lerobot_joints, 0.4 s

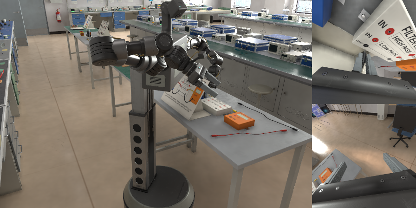R joints 42 115 -19 144 -47 -6 -40, 413 -449 458, 82 8 -57, 6 -100 -6, 110. L joints 30 83 -63 124 -54 16 18, 250 348 93, -18 -61 -77, 96 -27 0, 12. Torso joints 815. Base. Camera 526 -1457 838, -32 85 -42, 94 35 -1
{"right_j1.pos": 42.0, "right_j2.pos": 115.3, "right_j3.pos": -19.0, "right_j4.pos": 143.8, "right_j5.pos": -47.0, "right_j6.pos": -6.0, "right_j7.pos": -40.5, "right_grip.pos": 100, "left_j1.pos": 30.3, "left_j2.pos": 83.2, "left_j3.pos": -62.7, "left_j4.pos": 123.8, "left_j5.pos": -53.7, "left_j6.pos": 15.5, "left_j7.pos": 17.6, "left_grip.pos": 11, "t1.pos": 814.8, "forward.pos": 0.0, "left.pos": 0.0, "turn_left.pos": 0.0}

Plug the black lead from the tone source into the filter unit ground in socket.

{"right_j1.pos": 42.0, "right_j2.pos": 115.3, "right_j3.pos": -18.9, "right_j4.pos": 143.8, "right_j5.pos": -47.1, "right_j6.pos": -6.0, "right_j7.pos": -40.4, "right_grip.pos": 100, "left_j1.pos": 29.9, "left_j2.pos": 83.0, "left_j3.pos": -63.0, "left_j4.pos": 123.5, "left_j5.pos": -53.3, "left_j6.pos": 14.9, "left_j7.pos": 17.3, "left_grip.pos": 0, "t1.pos": 814.8, "forward.pos": 0.0, "left.pos": 0.0, "turn_left.pos": 0.0}
